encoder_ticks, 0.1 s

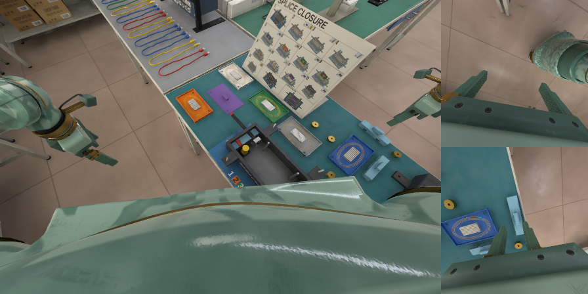R joints 25 78 -24 62 112 -96 -22, 362 -682 103, 1 1 -100, 46 -89 0, 33. L joints 50 79 -55 132 110 -105 35, 333 334 145, 0 -1 -100, -76 -65 0, 110. Torso joints 345. Base. Camera 122 -6 557, 40 -4 -92, -10 -99 0
2331,2939,1780,2754,3321,958,1799,33,2619,2942,1417,3553,3298,850,2446,110,345,0,0,2048

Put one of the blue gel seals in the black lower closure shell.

2322,2911,1777,2724,3294,990,1763,33,2619,2942,1417,3553,3297,850,2446,110,345,0,0,2048
